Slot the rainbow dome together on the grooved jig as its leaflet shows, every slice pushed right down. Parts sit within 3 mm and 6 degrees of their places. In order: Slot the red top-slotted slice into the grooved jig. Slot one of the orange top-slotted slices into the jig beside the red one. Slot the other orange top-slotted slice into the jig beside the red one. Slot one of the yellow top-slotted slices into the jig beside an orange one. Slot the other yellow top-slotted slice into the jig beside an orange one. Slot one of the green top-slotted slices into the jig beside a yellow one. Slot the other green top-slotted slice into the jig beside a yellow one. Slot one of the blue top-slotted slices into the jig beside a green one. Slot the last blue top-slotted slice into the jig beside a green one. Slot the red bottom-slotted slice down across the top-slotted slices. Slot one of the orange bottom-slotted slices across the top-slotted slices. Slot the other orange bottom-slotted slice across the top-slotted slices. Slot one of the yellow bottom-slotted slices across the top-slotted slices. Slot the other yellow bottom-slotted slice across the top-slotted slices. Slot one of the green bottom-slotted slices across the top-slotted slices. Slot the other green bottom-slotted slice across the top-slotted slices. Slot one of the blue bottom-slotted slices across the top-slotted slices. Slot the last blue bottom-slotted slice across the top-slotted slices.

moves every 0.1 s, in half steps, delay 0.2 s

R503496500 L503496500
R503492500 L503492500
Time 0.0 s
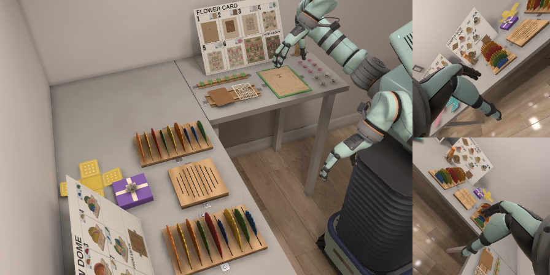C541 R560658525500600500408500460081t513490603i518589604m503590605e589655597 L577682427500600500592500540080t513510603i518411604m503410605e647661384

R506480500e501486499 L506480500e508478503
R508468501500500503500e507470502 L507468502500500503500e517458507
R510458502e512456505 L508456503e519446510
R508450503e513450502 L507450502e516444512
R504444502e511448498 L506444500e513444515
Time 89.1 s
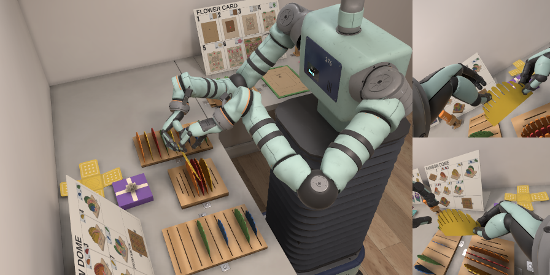C541 R470697469542554427409527468000t513533604i517543606m503543605e522700555 L479680452462592507584531545019t513476604i517444605m503444605e556668400

L496494498505502490500
L497494497505502490500
Rt500508498m501497498 L499496499504502489500
L496496498504502489500
L496496498505502490500
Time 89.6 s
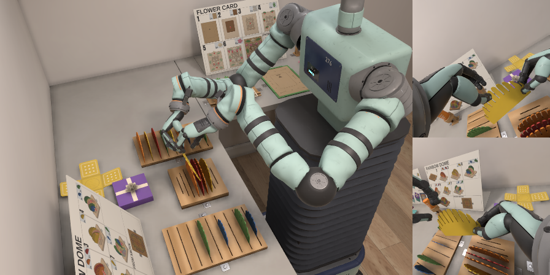C541 R470697469542554427409527468000t513533604i517543606m503543605e522700555 L478680452472595512587520545019t513476604i517444605m503444605e554666400

L496496498505502490500
L497496497506502489500
L499496499506502489500
L497496500505504490500
L496496498504502489500
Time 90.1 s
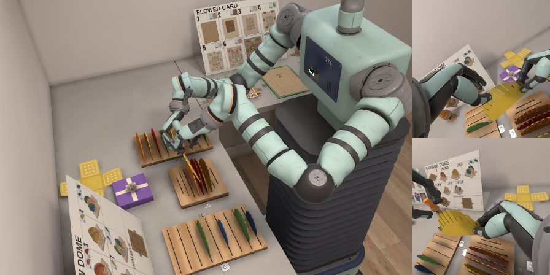C541 R470697469542554427409527468000t513533604i517543606m504543604e522700555 L477680451483597518590508544019t513476604i517444605m503444605e553663400

L496494498504502489500
L497494500505502490500
L499496499505502490500
L497496497505502490500
L496496498505502490500
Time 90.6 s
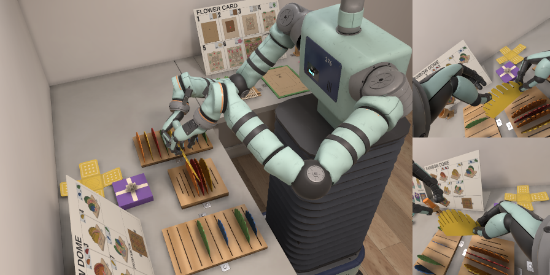C541 R470697469542554427409527468000t513533604i517543606m504543604e522700555 L476680451493597522591497542019t513476604i517444605m503444605e551661401

L496496498505502490500
L497496500506502489500
L497498500505502488500
L497502500504502489500
L501520504503502492500
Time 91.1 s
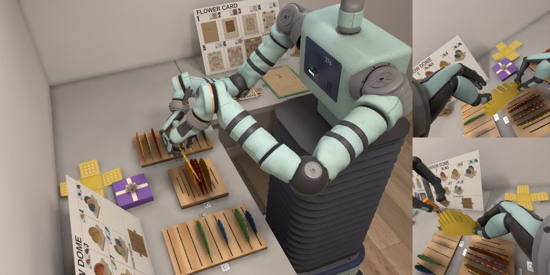C541 R470697469542554427409527468000t513533604i517543606m504543604e522700555 L474680450504596528591485539019t513476604i517444605m503444605e549659403

L505536512503502495500
L506534513502502496500
L505522509
L504510504
hold
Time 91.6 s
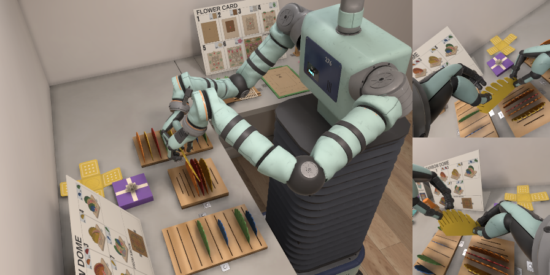C541 R470697469542554427409527468000t513533604i517543606m504543604e522700555 L474686452512595530590477537019t513476604i517444605m503444605e548661405

hold
Lt500498500i500502500m500502500
Lt500496500i500504500m500504500
Lm500504500
Lt500497500i500504500m500504500
Lt500497500i500504500m500504500
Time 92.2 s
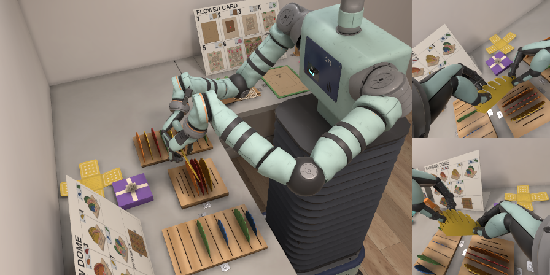C541 R470697469542554427409527468000t513533604i517543606m504543604e522700555 L475688453512594530590477536014t513474604i517447605m503447605e549662405

Lt500497500i500504500m500504500
Lt500497500i500505500m500504500
Lt500497500i500505500m500505500
Lt500497500i500505500m500505500
Lt500496500i500505500m500505500
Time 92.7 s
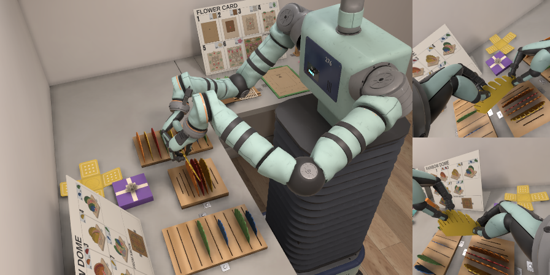C541 R470697469542554427409527468000t513533604i517543606m504543604e522700555 L475688453512594530590477537004t513470604i517453605m503453605e549662405

Lt500498500m500503500
Lt500497498i500503498m500500499
Lt501492497i500505497m500501498
hold
Lm500502499
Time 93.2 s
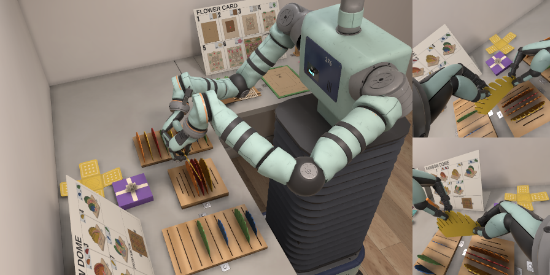C541 R470697469542554427409527468000t512533604i517543606m504544604e522700555 L475688453512594530590477537000t513468604i517457605m503457605e549662405

Rt501506498i500496499m500498499
Rt500502500i500499500m500499500
Rt500499500i500501500m500501500
Rt500499500m500501500
Rt500498500i500502500m500502500
Rt500498500i500506501m500503500
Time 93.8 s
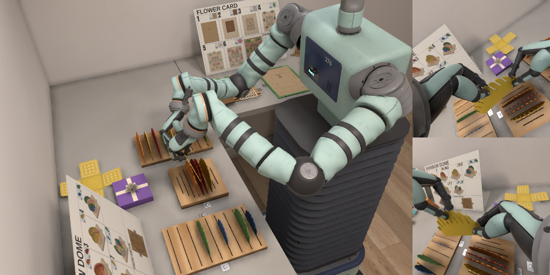C541 R470697469542554427409527468000t513532605i518544606m504544605e522700555 L475688453512594530590477537000t513467604i518456605m503457605e549662405

Rt500495500i500510500m500506500
Rt500493499i500516500m500507500
Rt500496500i500511500
Ri500503499
R501496501
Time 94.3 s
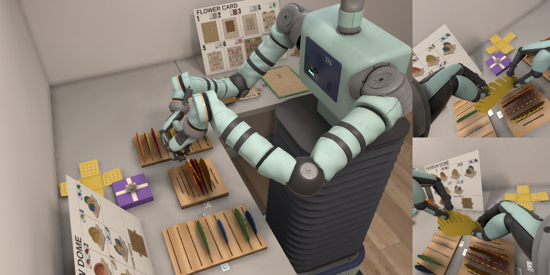C541 R470697469542554427409527468012t512526605i517551606m504550605e522700555 L475688453512594530590477536000t513467604i518456605m503456605e549662405

R496490511m500501500
R489480523t500501500
R481472538501498501500
R476468548504494504500
R477478544506486513500
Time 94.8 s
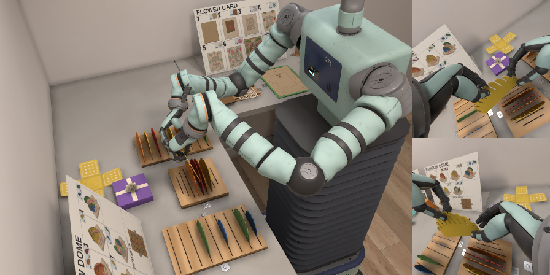C541 R469695472542554427409526468017t512524605i517554605m504553605e521699557 L475688453512594530590477536000t513467604i518456605m503456605e549662405

R481494536509478519500 L503498503
R484500530511476522500 L501500507497502503500
R485500529513476521500 L499504517491504505500
R485500529513476521500 L495508531483506507500
R485500529511476522500 L493514543477510510500
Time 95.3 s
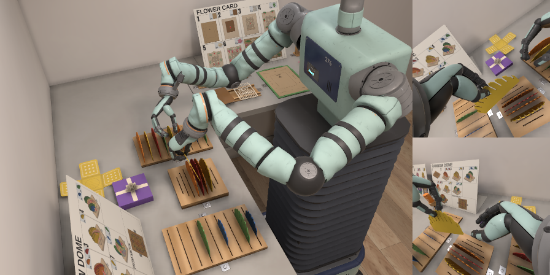C541 R462692483544565438412517456016t512525605i517554605m504554605e514694564 L474688453511595529591478536000t513467604i518456605m503456605e548662405

R485502529511476522500 L491528556471514512500
R485502529513476523500 L490542562468516515500
R485502529513476523500e489484499 L494558545475512511500
R487502528513476521500e490486498 L498566525487506506500
R487500525513476521500 L501562510496502504500
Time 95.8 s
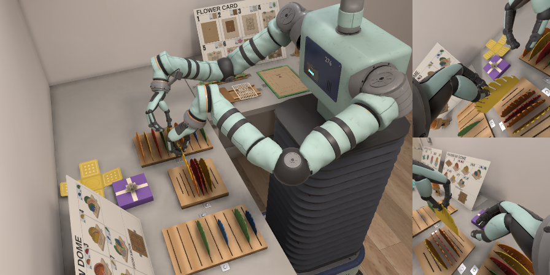C541 R457694491541580456422505437016t512525605i517554605m504554605e510689567 L471696465504600505595495529000t513467604i518456605m503456605e543664416

R486502526513476523500 L503552500
R487502528513476523500 L504534499
R490502528513476521500 L504522502
R490502528513476521500 L503510500
R487502528511476522500
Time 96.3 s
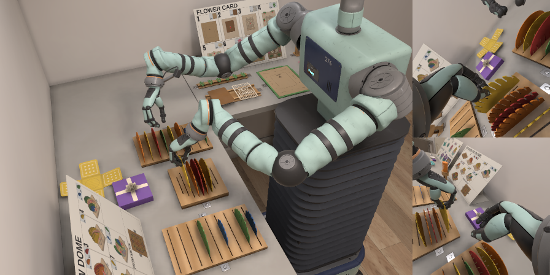C541 R452696500530592475439498421016t512525605i517554605m504554605e508685568 L470712468501600499596499527000t513467604i518456605m503456605e544671420

R487502528511476522500
R488502526513476521500
R490502525513478521500
R491500524512480519500
R493500519508482515500
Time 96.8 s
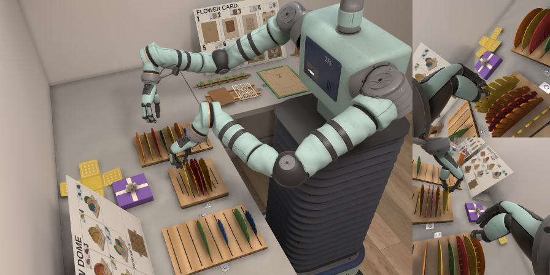C541 R448697508515598491460498409016t512525605i517554605m504554605e506682570 L470713469501600499596499527000t513467604i518456605m503456605e544672420

R495500515505486512500
R496500511505490509500
R499498508505494506500
R501496504504496504500
hold
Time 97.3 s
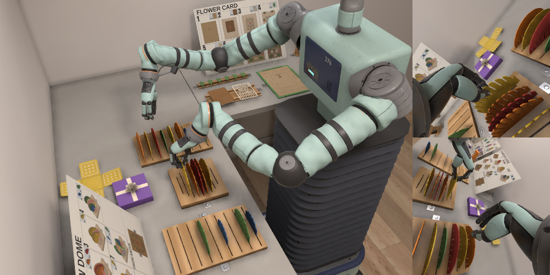C541 R445699514502600499474500403016t512525605i517554605m504554605e505681572 L470713469501600499596499527000t513467604i518456605m503456605e544672420

hold
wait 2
R503496497
R504496496
hold
hold
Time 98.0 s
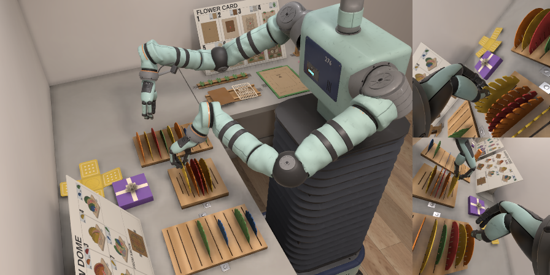C541 R444699514500600501476501403016t512525605i517554605m504554605e505681572 L470713469501600499596499527000t513467604i518456605m503456605e544672420

hold
L504500499497500497500
L506506500495500494500
L506508500495498491500
L506510500495498491500
L504512502498498494500
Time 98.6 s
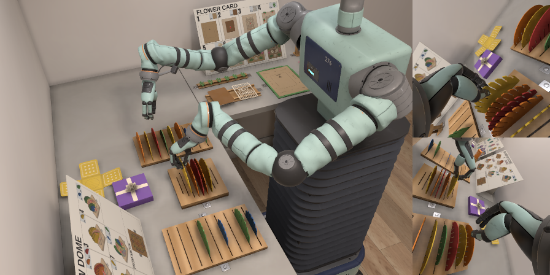C541 R444699514500600501476501403016t512525605i517554605m504554605e505681572 L471714469503600497596498527000t513467604i518456605m503456605e544672421

L504510502
L504504499499500499500
hold
hold
L503498500
